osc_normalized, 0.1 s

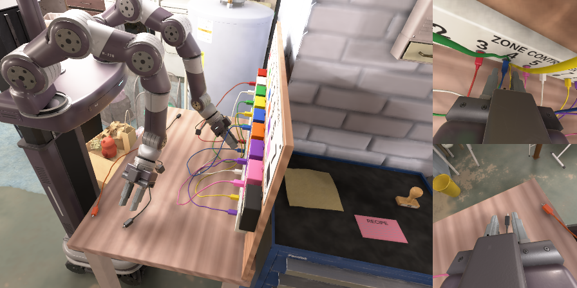R 304 -272 86, -18 -68 -71, -97 26 0, 30. L 596 107 99, 71 -19 -68, 0 -96 27, 30. Base. Camera 607 -734 769, -8 77 -63, 98 17 8

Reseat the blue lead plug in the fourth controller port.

[0.000, 0.000, 0.000, 0.000, 0.000, 0.000, 0.35, 0.025, -0.005, -0.025, 0.000, 0.000, 0.000, 0.36, 0.000, 0.000, 0.000]
